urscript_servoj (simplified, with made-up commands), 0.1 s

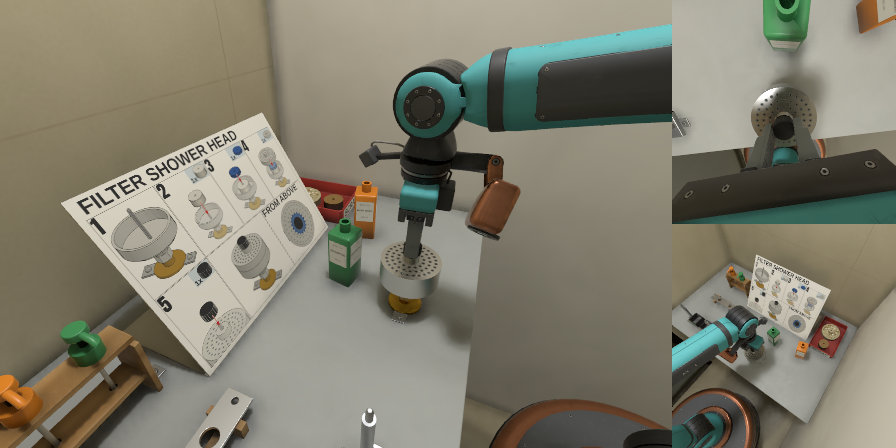R joints 2 -12 114 0 78 167, 528 -18 135, 0 0 -100, 18 -98 0, 26. Camera 430 411 458, 41 -73 -56, -88 -48 -1
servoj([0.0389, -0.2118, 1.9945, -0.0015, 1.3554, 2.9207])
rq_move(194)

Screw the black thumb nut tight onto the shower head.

servoj([0.0388, -0.2120, 1.9966, -0.0030, 1.3543, 2.9309])
rq_move(255)
